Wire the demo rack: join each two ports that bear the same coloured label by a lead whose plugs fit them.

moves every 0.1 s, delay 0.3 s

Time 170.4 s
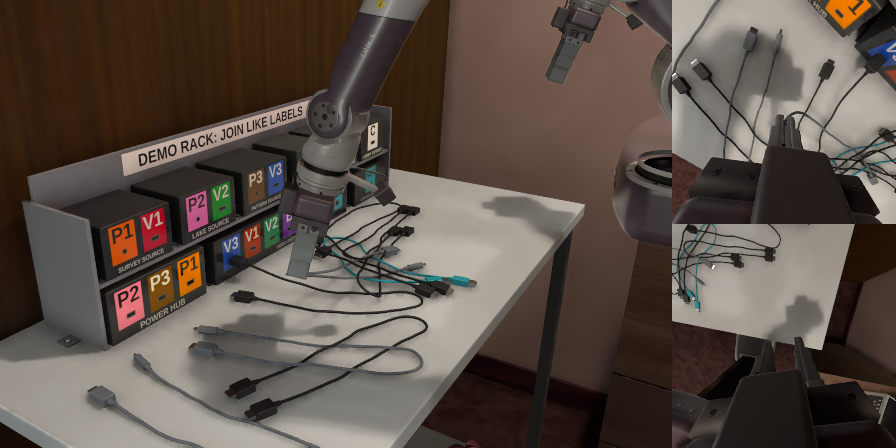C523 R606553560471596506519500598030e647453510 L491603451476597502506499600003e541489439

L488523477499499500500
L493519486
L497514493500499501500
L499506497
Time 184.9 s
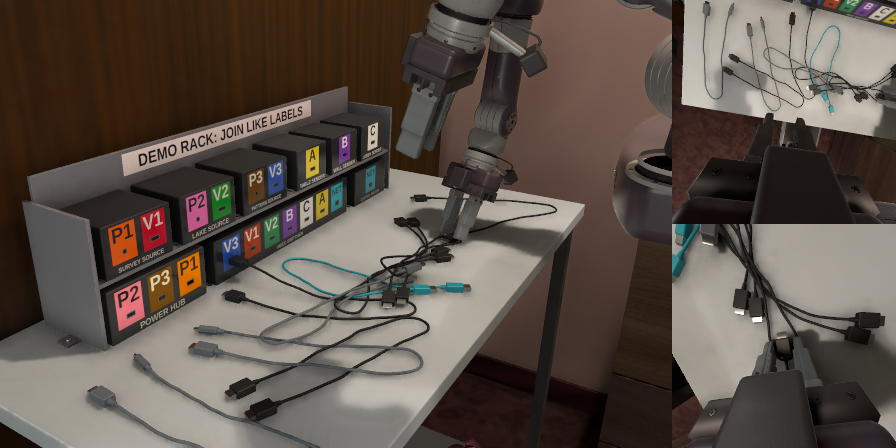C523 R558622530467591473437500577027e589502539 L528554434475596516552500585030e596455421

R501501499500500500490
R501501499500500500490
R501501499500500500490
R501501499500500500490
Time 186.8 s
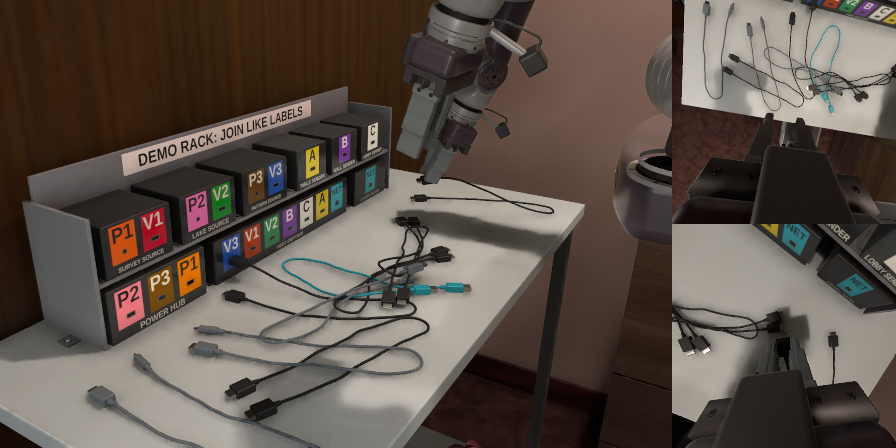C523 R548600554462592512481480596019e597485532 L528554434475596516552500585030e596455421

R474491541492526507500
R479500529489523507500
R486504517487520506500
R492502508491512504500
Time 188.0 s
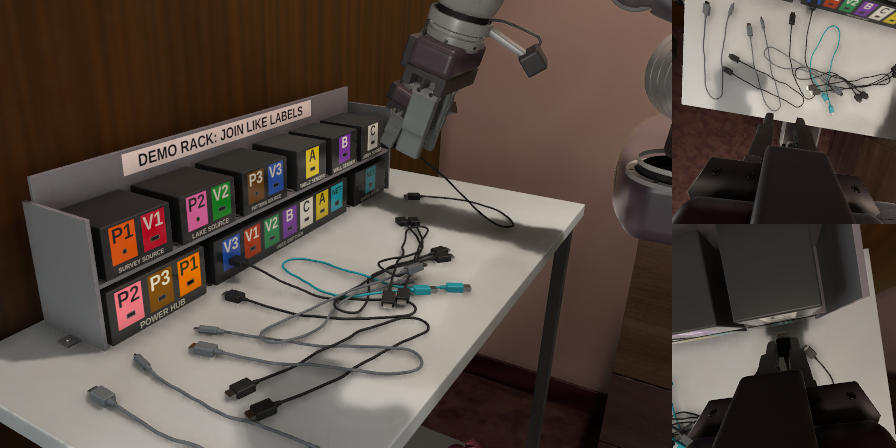C523 R531591584464590523553500585019e594491542 L528554434475596516552500585030e596455421

hold
hold
R500499500
hold
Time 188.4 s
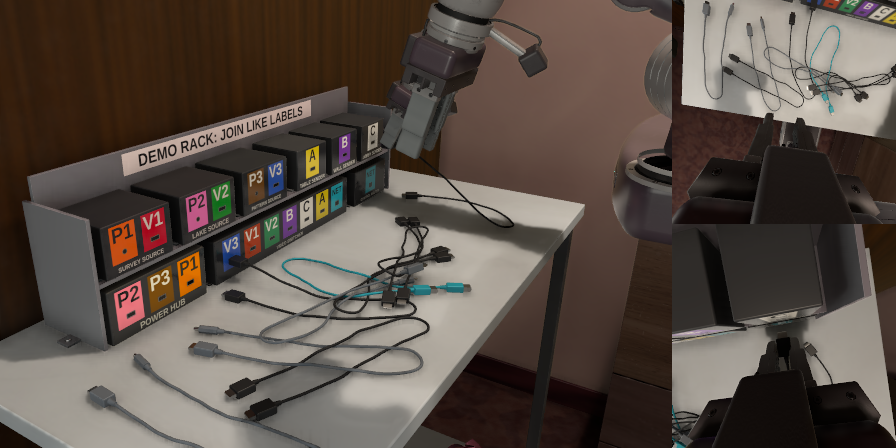C523 R531591584464591522552500585019e593491541 L528554434475596516552500585030e596455421

hold
hold
hold
hold
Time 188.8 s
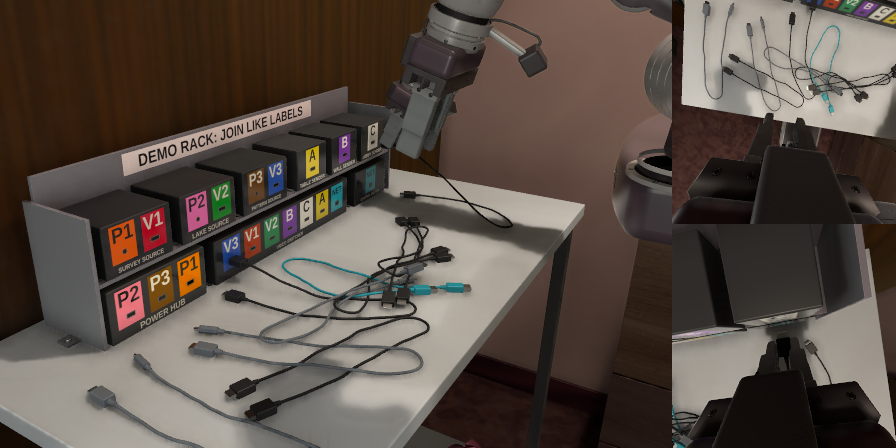C523 R531591584464591522552500585019e593492541 L528554434475596516552500585030e596455421

R502498499
hold
hold
hold
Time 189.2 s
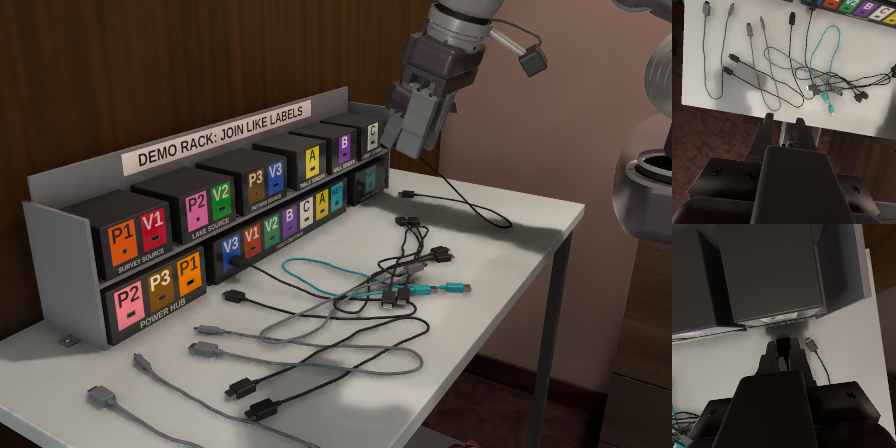C523 R531591584464591522552500585019e593492541 L528554434475596516552500585030e596455421

hold
hold
hold
hold
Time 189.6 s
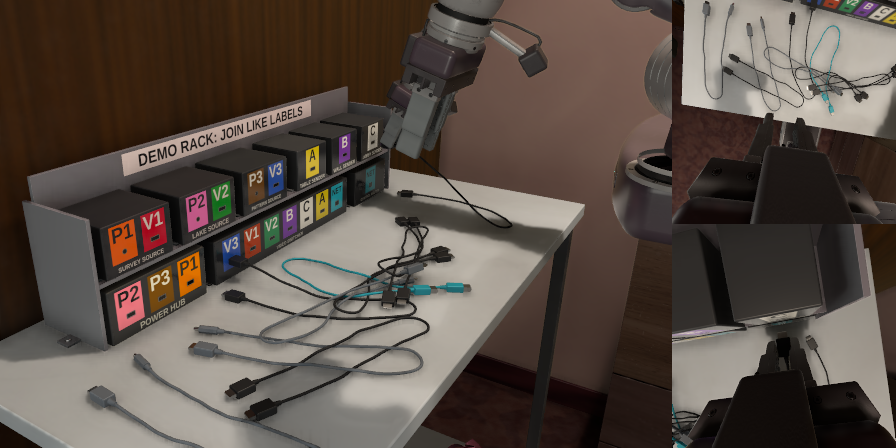C523 R531591584464591522552500585019e594491541 L528554434475596516552500585030e596455421

hold
hold
hold
R498497503
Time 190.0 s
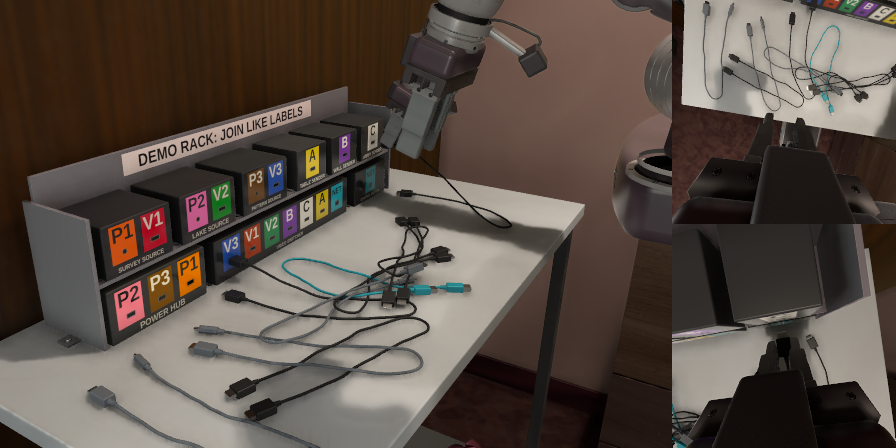C523 R531591584464591522552500585019e594491541 L528554434475596516552500585030e596455421

R495496506
R494498505
R495501504
R496502503
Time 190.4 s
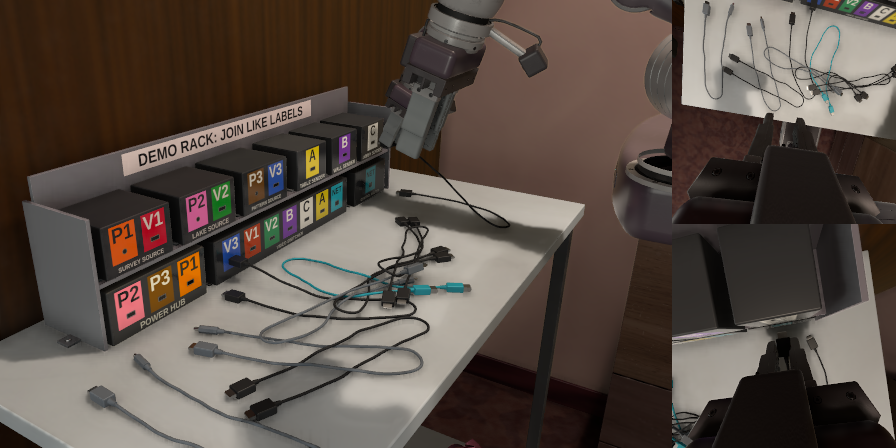C523 R530590584464591523552500585019e593492542 L528554434475596516552500585030e596455421

R496501503
R494499504
R493498504
R491498506501500502500
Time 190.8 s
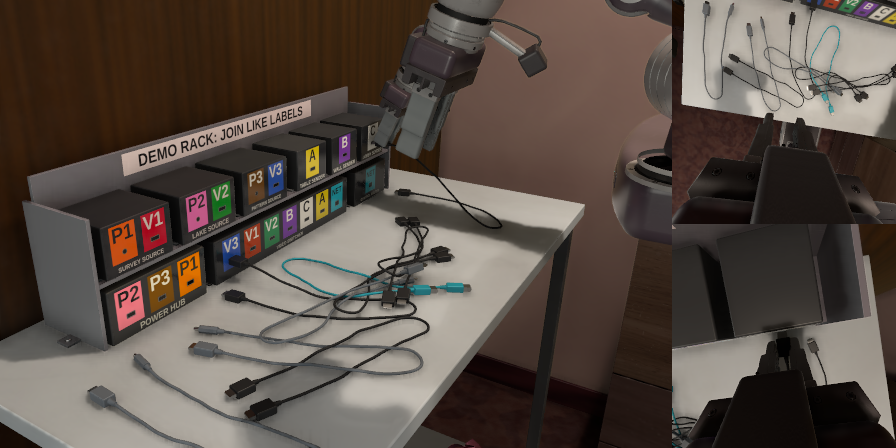C523 R528591587464591522552500585019e592494543 L528554434475596516552500585030e596455421

R488498508 L500500500
R490498506
R493497505502500503500
R498497502502500502500
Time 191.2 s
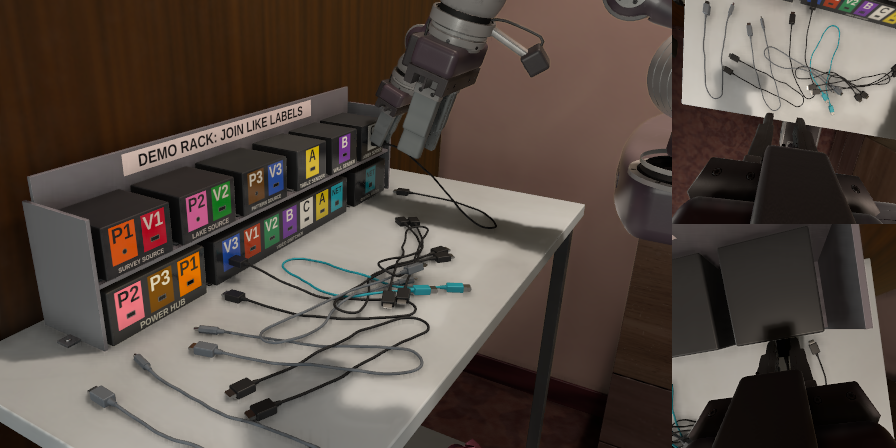C523 R525591588465591522552500585019e591497543 L528553434475596516552500585030e596455421

R503497498501500501500
R504497497
hold
hold
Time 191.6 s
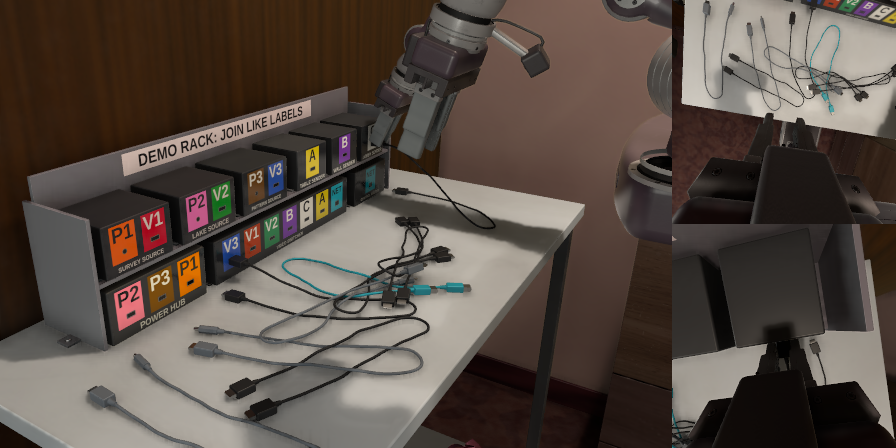C523 R525591588465591522552500585019e591498543 L528554434475596516552500585030e596455421

hold
hold
hold
hold
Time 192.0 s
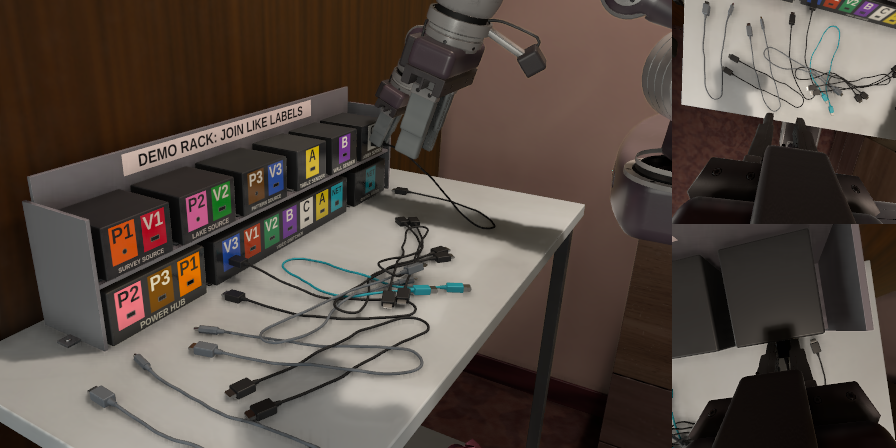C523 R525591588464590523552500585019e592496543 L528554434475596516552500585030e596455421

hold
R502498499500500500500
hold
hold
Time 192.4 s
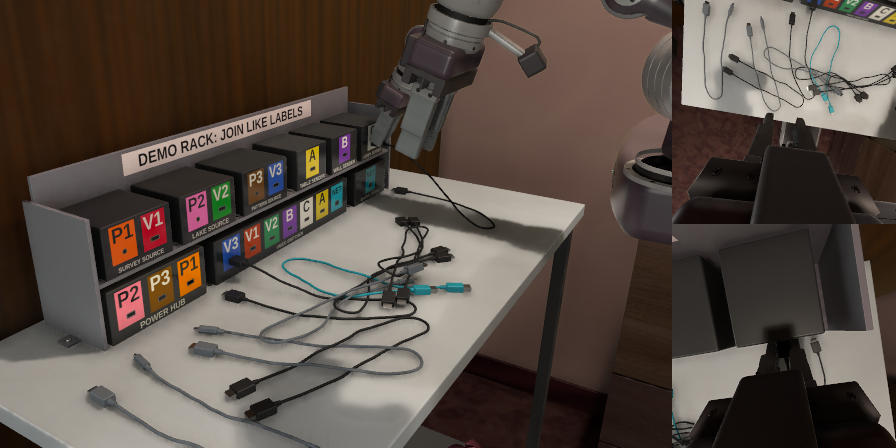C523 R525591588464590523552500585019e592496543 L528554434475596516552500585030e596455421

hold
R501499499
hold
hold
hold
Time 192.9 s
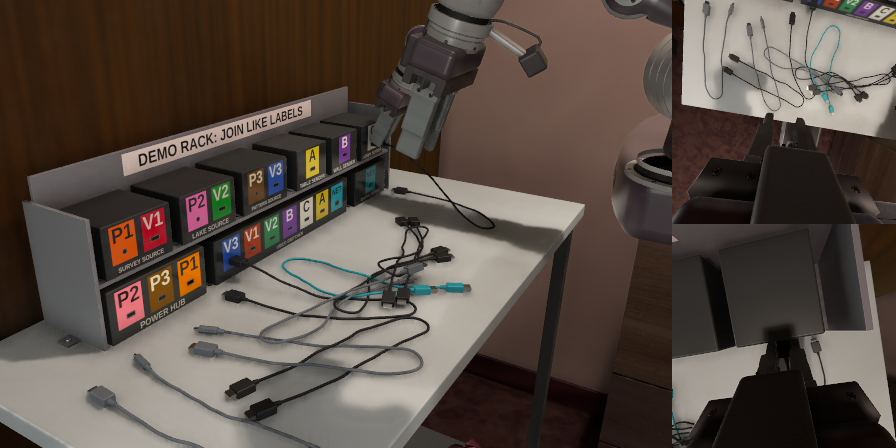C523 R525591588464590523552500585019e592496543 L528554434475596516552500585030e596455421

R501499500500500500513
hold
hold
hold
R502498499 L501500500500500500503
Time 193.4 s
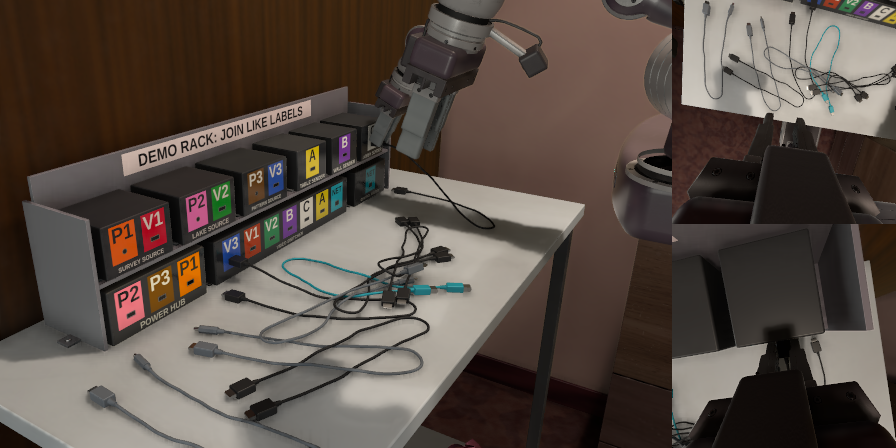C523 R525591588464590523552500585019e591497543 L528554434475596516552500585030e596455421

R507490495 L501507503
R514481491 L501515507e485500503
R527478484499498499500e505483497 L501523510499493498500e474499507
R540478478499497498497e524464489 L501528512498486496500e468503511
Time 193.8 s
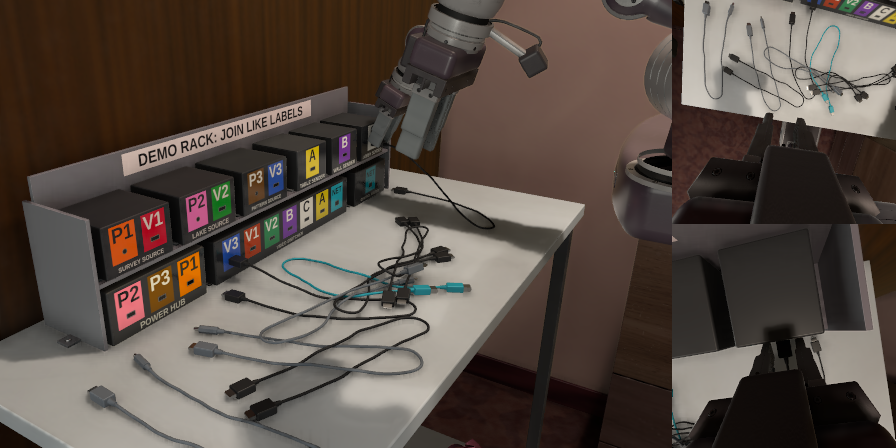C523 R525591588464590523552500585032e592496543 L528554434475596516552500585033e596455421

R548479477499495498500e529461489 L501526511498484496500e472507512
R550478480498494498500e531464491 L501519508498485496500e477505511
R551480482497494497500e532469491 L502516506499485496500e480507511
R552479484498493497500e534472489 L501516506499484496500
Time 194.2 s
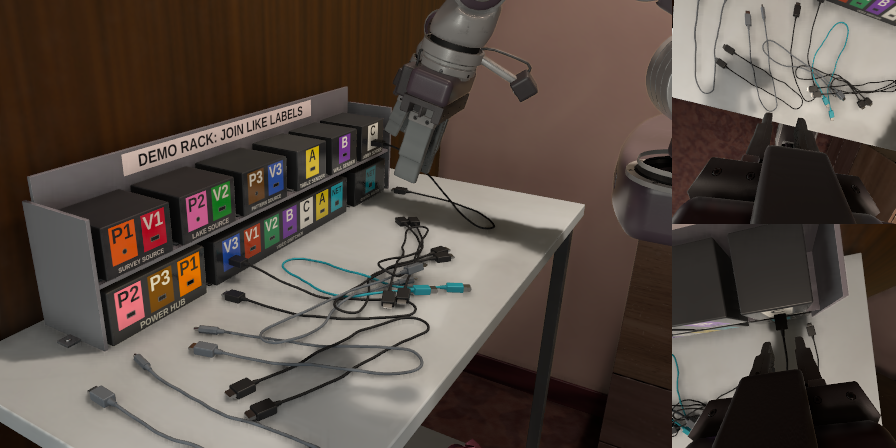C523 R536583582464591522550500586030e599483539 L528564439477597511543499590033e586455423

R552479484498493497500e535474488 L500522509499480495500
R552479484498493497500e534476485 L501529511499474494500
R551480485498493496500e534477484 L501532512500470494500
R551480485498494496500 L501532512501469496500
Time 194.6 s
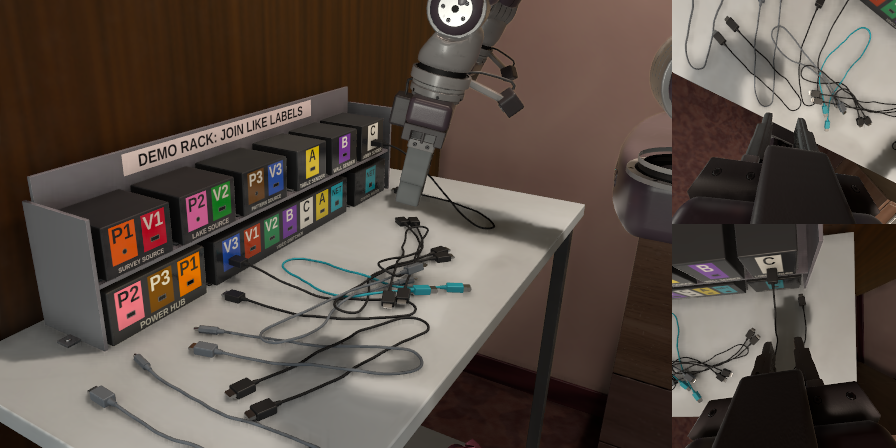C523 R558573574464592517542500591029e614468534 L528572442482598504520500598033e576458428

R551479484499494497500 L502532512501469498500
R551479484499493497500 L503531511501470500500
R547482485499493497500 L504525509500475501500
R541484487499493497500 L503518508500481502500
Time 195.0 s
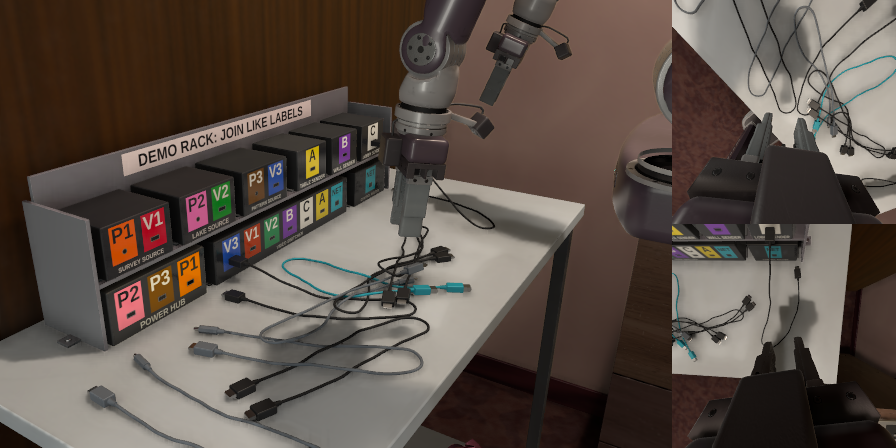C523 R580564568467594511532500595029e630458527 L527586448490600497477500597033e563468436

R531488490499494497500 L502514508500484503500
R521492493499496497500 L501514508499484502500
R511495497 L502514508498484502500
R504498499499499498500 L502513509498485503500
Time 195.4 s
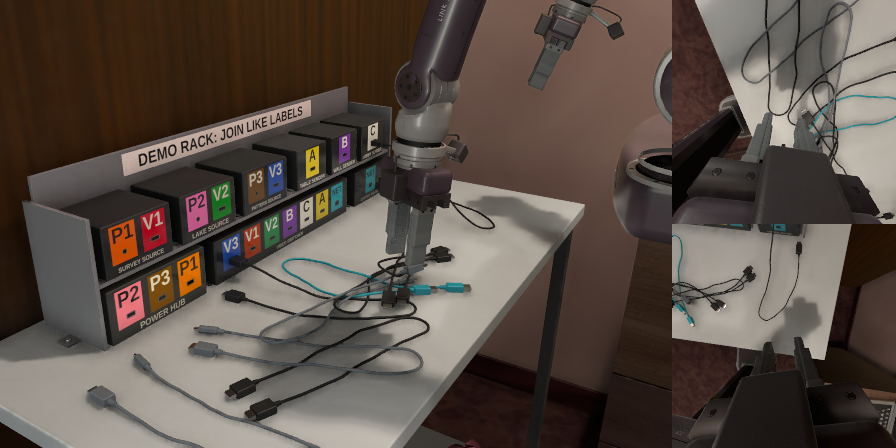C523 R598557563468594508524499597029e643452515 L528597452492599494445501584033e558477443

L502512510498485503500
R501500499 L503513510497485503500
L504516515495480503500
L504517520494474504500
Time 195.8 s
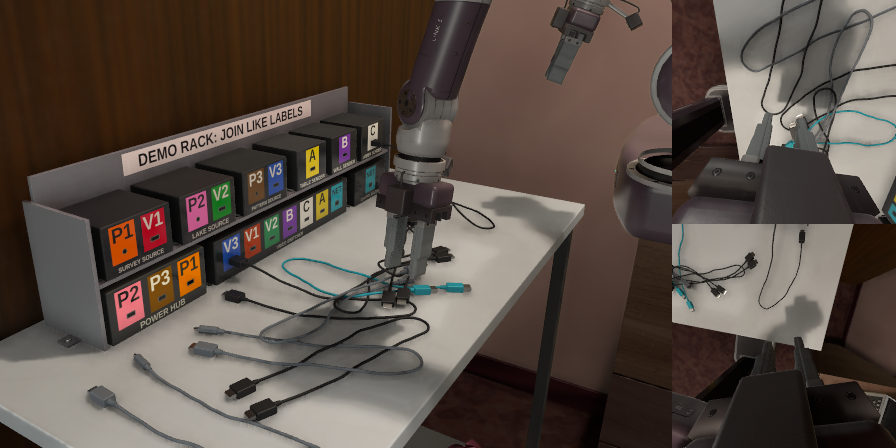C523 R606553561471596506519500598029e646451512 L529604456490599489425500566033e558484448

L504514519494476504500
L504508514495482502500
L503503507497489501500
L501501502
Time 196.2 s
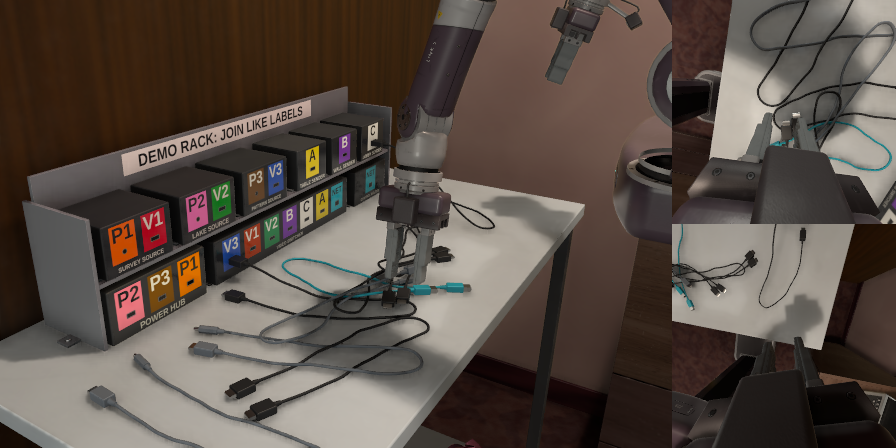C523 R606554561472596505518500598029e646451512 L530612463491597478408500539033e559493457

hold
hold
hold
hold
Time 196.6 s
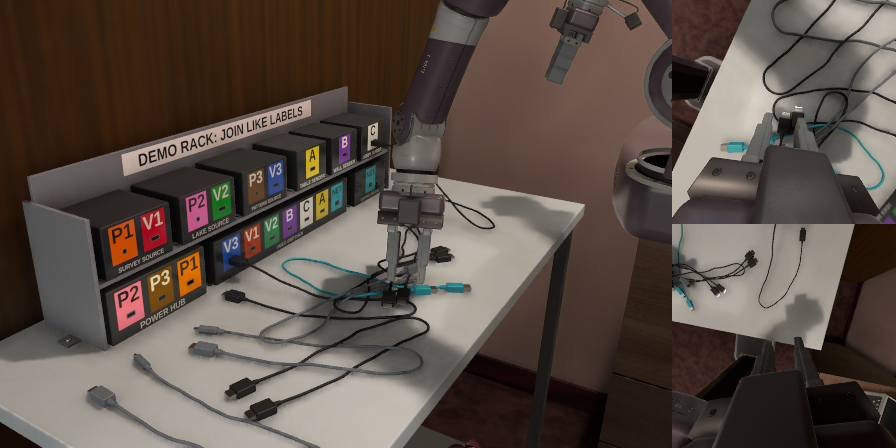C523 R606554561472596505518500598029e646451512 L531614467493595471402500522033e559498462

hold
hold
hold
hold
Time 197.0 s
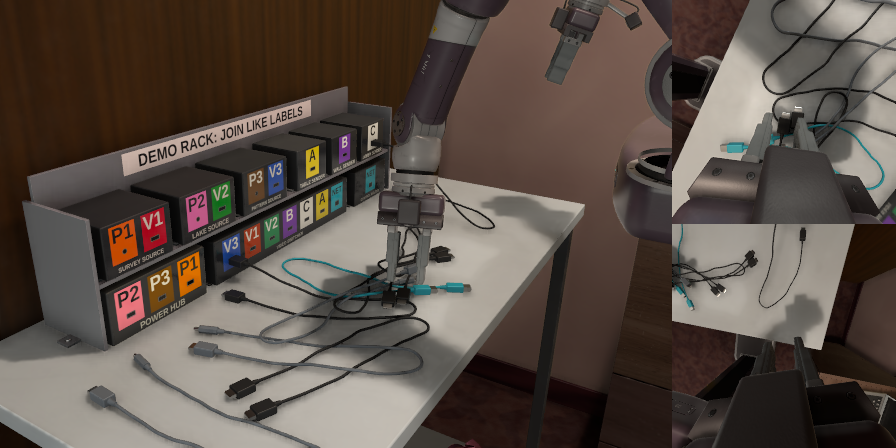C523 R606554561472596505518500598029e645451512 L531614467493596471402500522033e559498462

L504503483
L506508470
L504511477
L502513491
L501512498
L500510501
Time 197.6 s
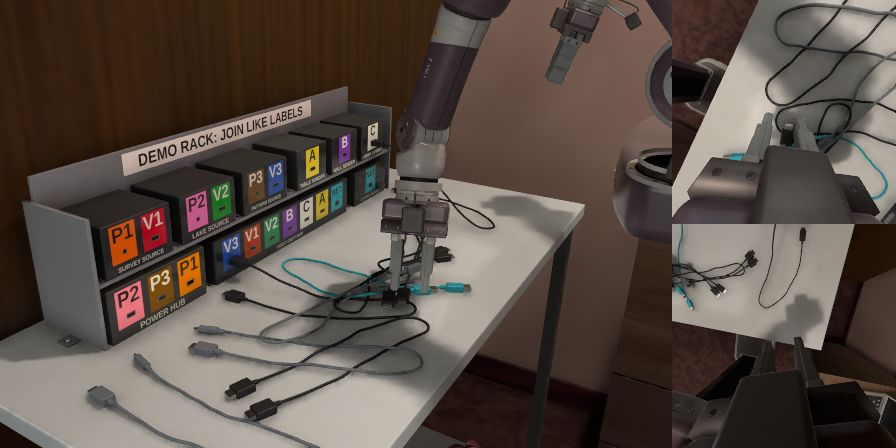C523 R606554561472596505518500598029e645451512 L532616461493596471402500522033e558498459

L501508500
L500505499
L495502500501500500500
L490500502
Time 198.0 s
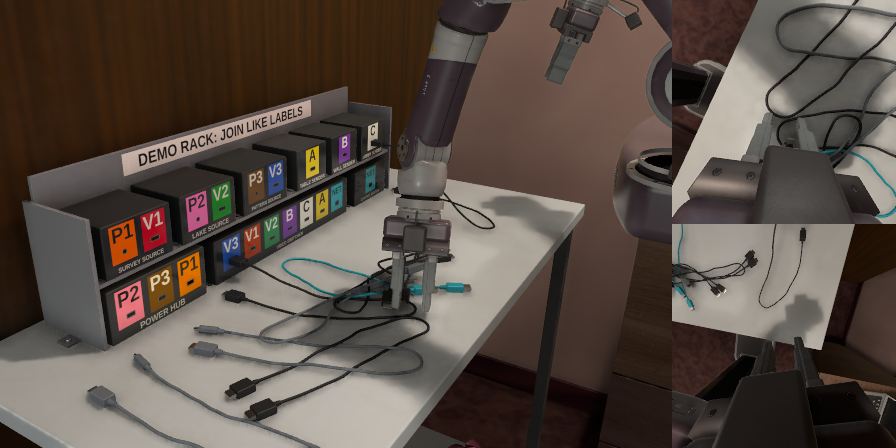C523 R606554561472596505518500598029e645451512 L532621459494596471402500522033e556502459

L488500502
L489500502
L497499501
L505498501
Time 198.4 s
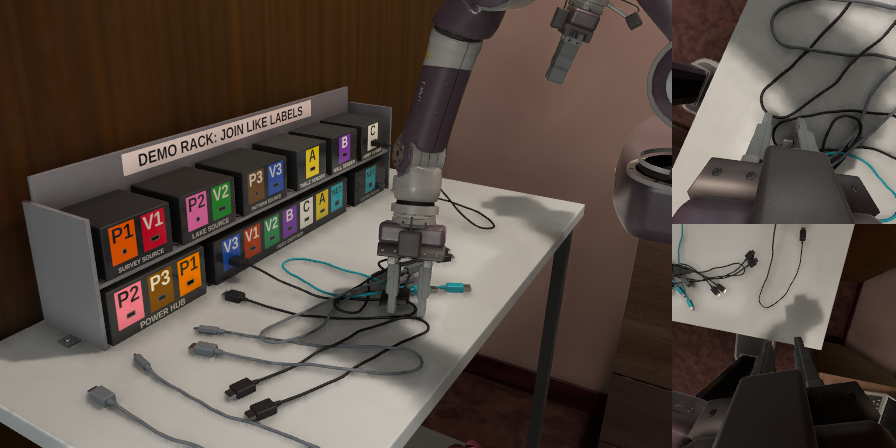C523 R606554561472596505518500598029e646451512 L530623459494596472402500522033e555504459

L507498505
L506498511
L505498514
L504498514
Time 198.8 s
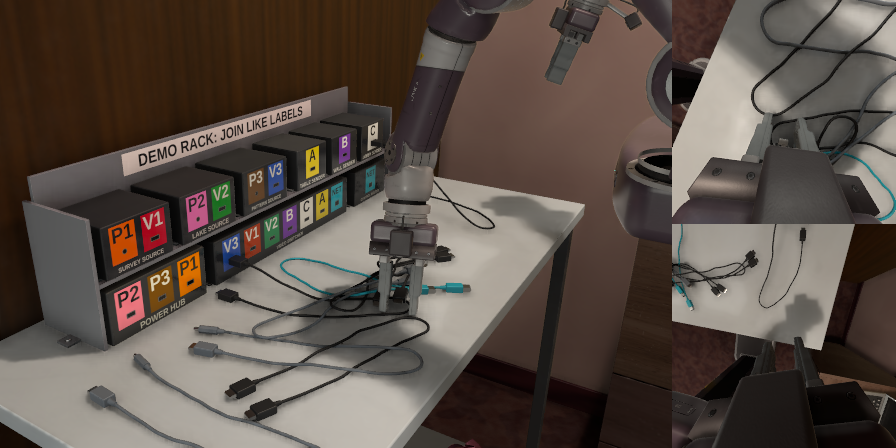C523 R606554561472596505518500598029e645451512 L528623460494596472402500522033e554504459

L503499512
L502500509
L502500508
L501500508
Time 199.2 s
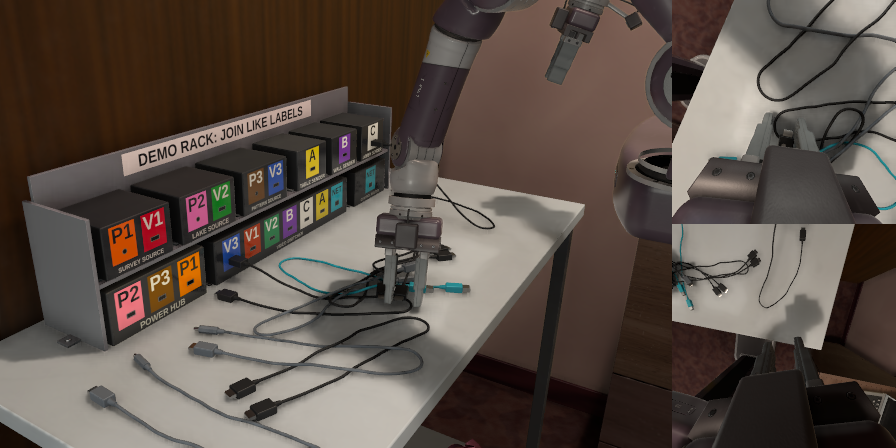C523 R606554561472596505518500598029e645451512 L530622466493596472402500522033e556505463

L501500504
L501500501
hold
L501499499500500500467
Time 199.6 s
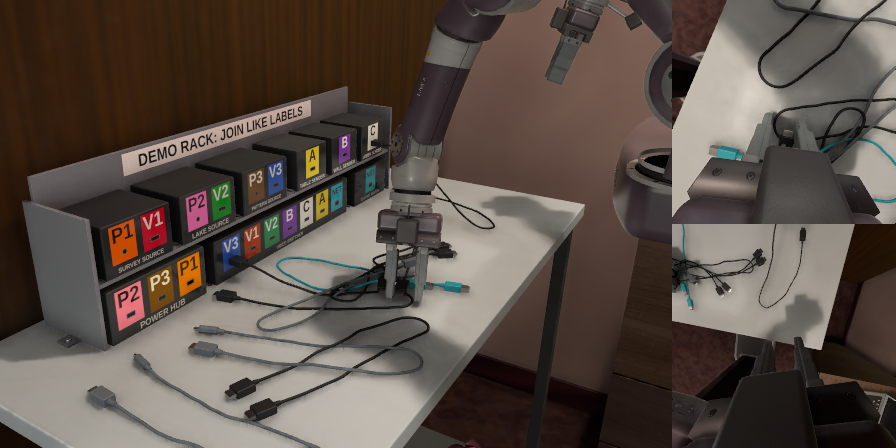C523 R606554561472596505518500598029e646451512 L531623470494596472402500522033e557506465

hold
hold
hold
hold
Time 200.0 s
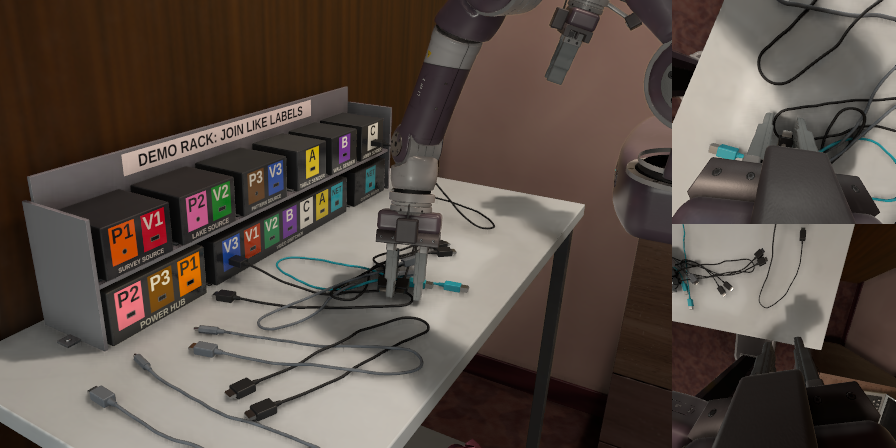C523 R606554561472596505518500598029e646451512 L531623471494596472402500522016e557506465

hold
hold
hold
L500499499500500500520
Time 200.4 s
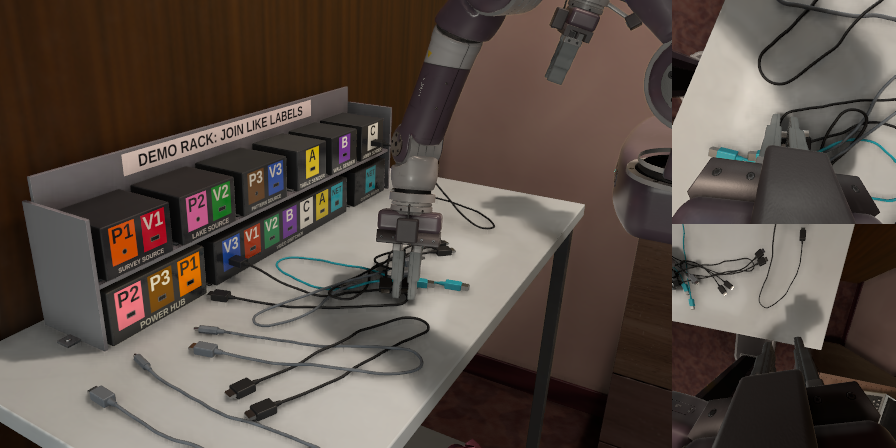C523 R606554561472596505518500598029e646451512 L531623471494596472402500522012e557506465

L500498499
L500497499
L501496499
L500491497
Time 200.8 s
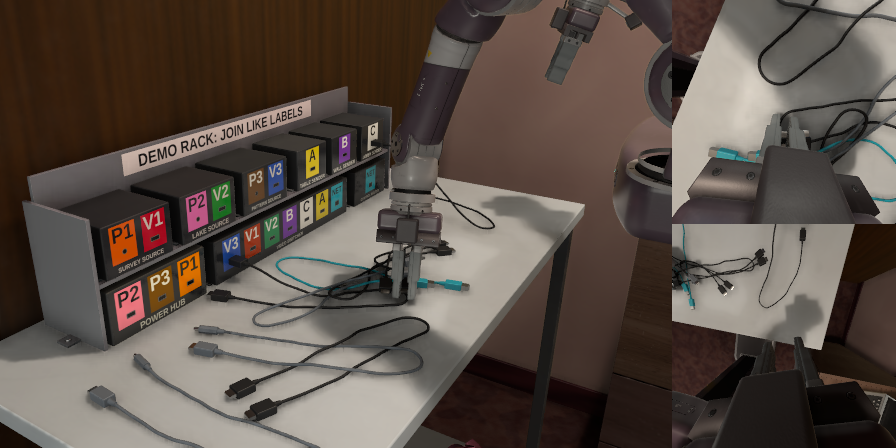C523 R606554561472596505518500598029e646451512 L531623471494596472402500522016e557506465

L499485494
L499483493
L500485494
L500491496
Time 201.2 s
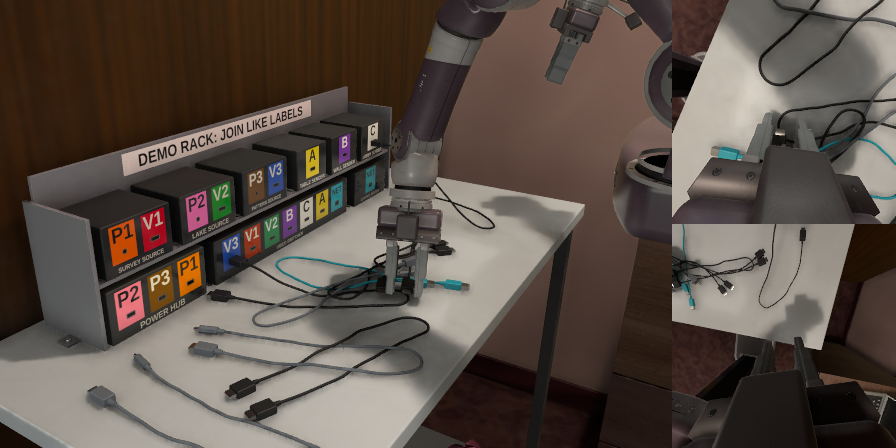C523 R606554561472596505518500598029e646451512 L530621470494596472402500522032e557504465

L500496498
hold
hold
L503501509500499502496
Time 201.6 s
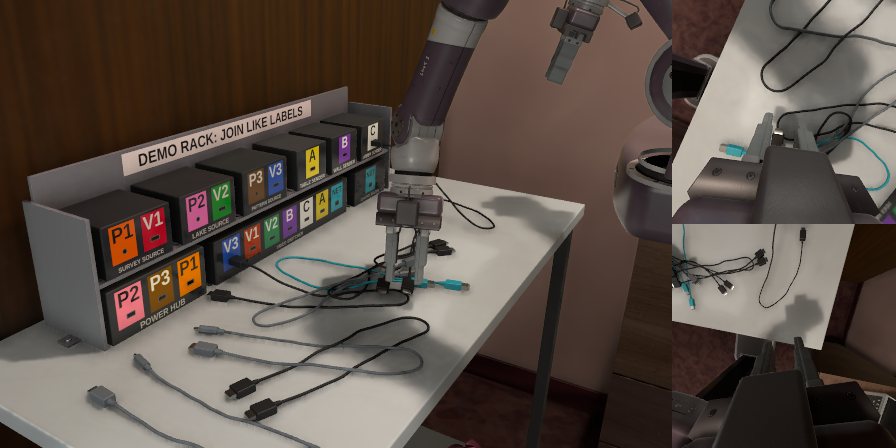C523 R606554561472596505518500598029e645451512 L530615468493596472402500522032e558499462

L506502518499497503500
L508503522499496503500
L507504521499497503500
L504507512
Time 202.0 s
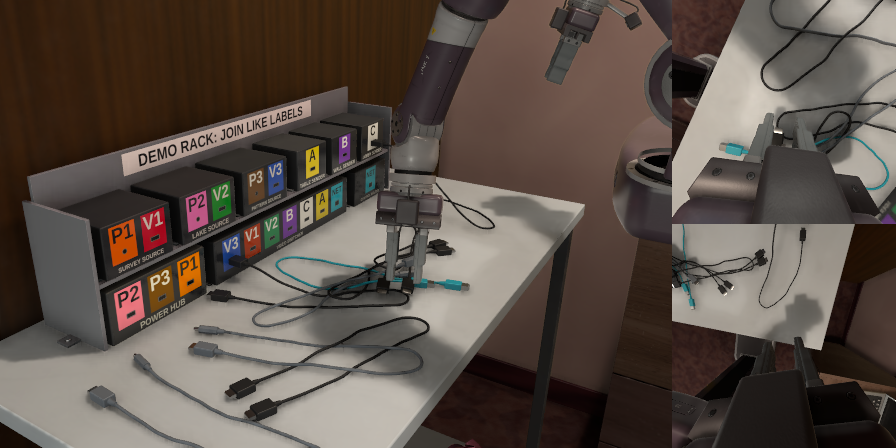C523 R606554561472596505518500598029e645451512 L530615469493596472402500522030e559499463

L501511503
L500510498501500501500
L501507498
hold
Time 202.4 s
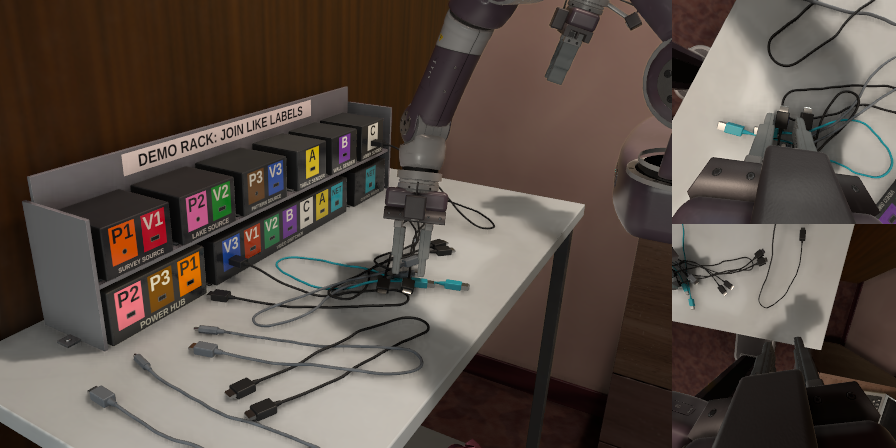C523 R606554561472596505518500598029e645451512 L533617478490595469402496517028e562503469

L500500499
L500500499500500500472
hold
hold
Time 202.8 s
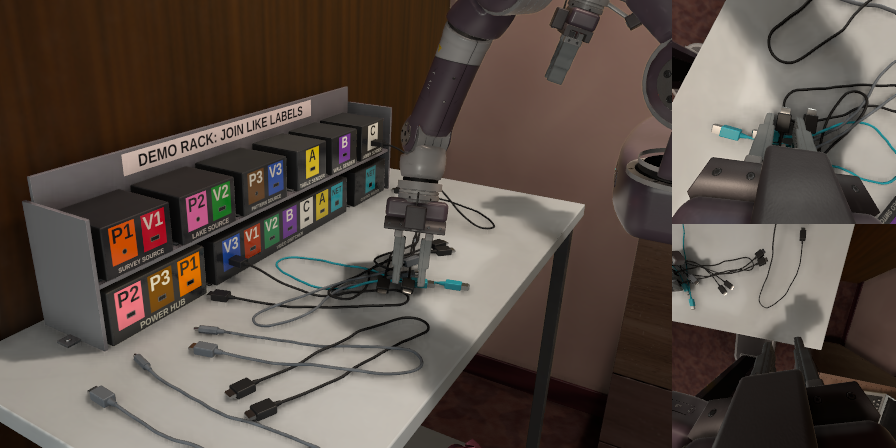C523 R606554561472596505518500598029e646451512 L533621478490595469402495517028e561506470

hold
hold
hold
hold
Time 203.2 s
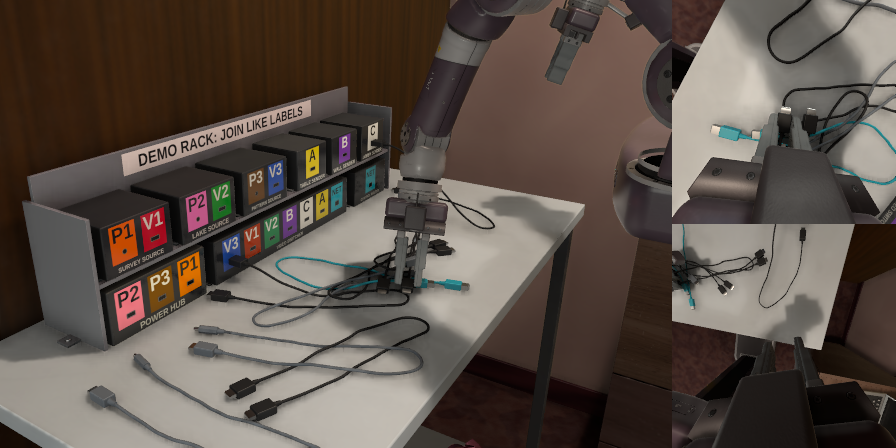C523 R606554561472596505518500598029e646451512 L533621478490595469402495517019e561506470

hold
L500496505
L500492513500501500500
L499488523500508500500
L498484530499516500500
L497482534499523500500
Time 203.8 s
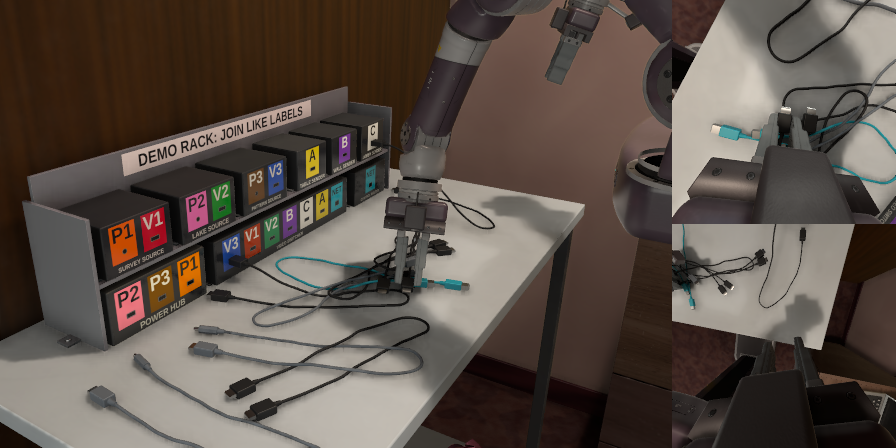C523 R606554561472596505518500598029e646451512 L533620479490595469402495517019e561506470

L496482534499528500500
L492483533499530500500
L486484531498531500500
L477487525498531501500
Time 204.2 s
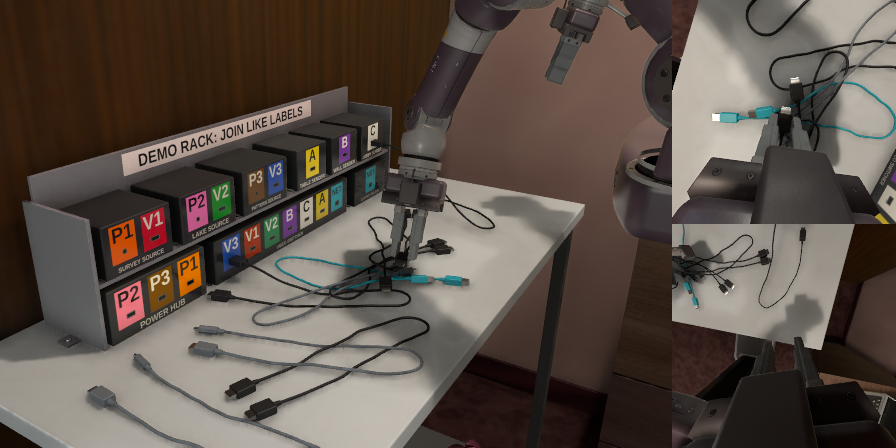C523 R606554561472596505518500598029e646451512 L531615490484594471406495534019e565504475

L468491516499530501500
L463497505499530501500
L462501496500531502500
L463504491500531502500
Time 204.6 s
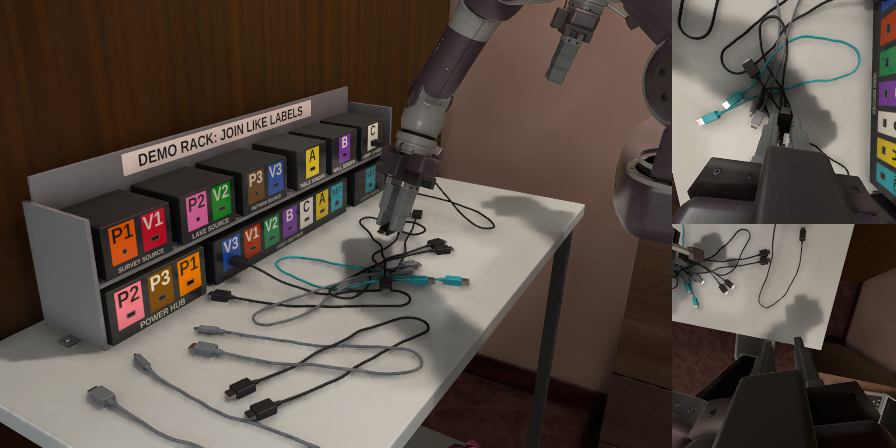C523 R606554561472596505518500598029e646451512 L526608505472593478431497573019e567503478

L463505491500530502500
L463506493500530503500
L465507496500530503500
L473507499500524502500
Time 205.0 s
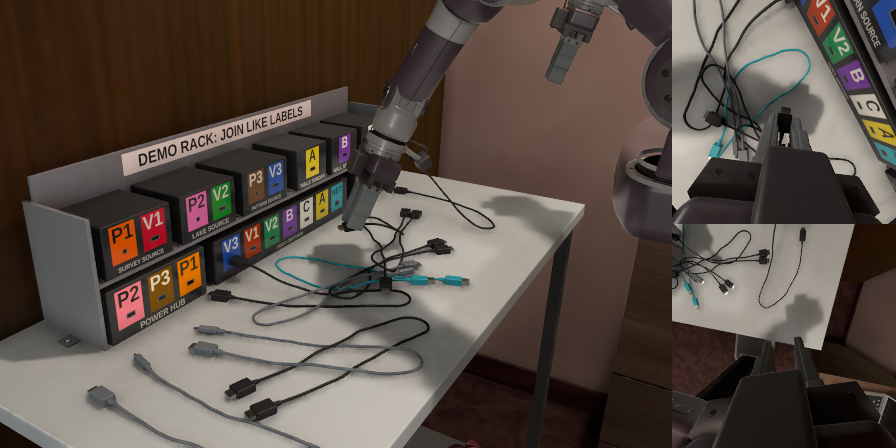C523 R606554561472596505518500598029e646451512 L508608506463593494478498598019e560504473

L480507502500518502500
L483506503500516502500
L485505503501515501500
L488506505501516500500
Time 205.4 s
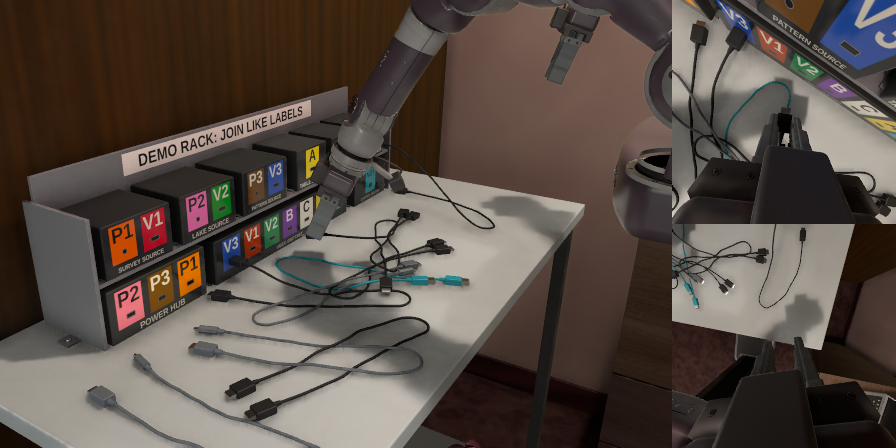C523 R606554561472596505518500598029e646451512 L495611505461592508517499599019e551506468

L490506506501516501500
L493503504500510501500
L497500501500504501500
hold
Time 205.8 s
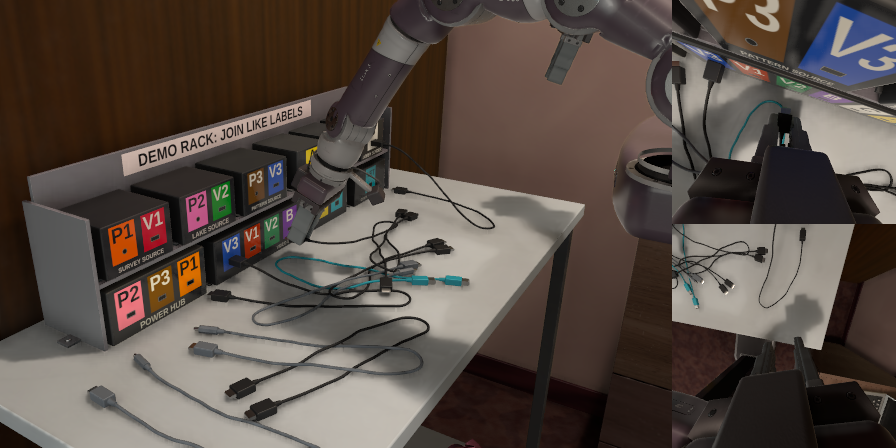C523 R606554561472596505518500598029e646451512 L487614507462591518541499591019e544510467

hold
hold
hold
L500500499
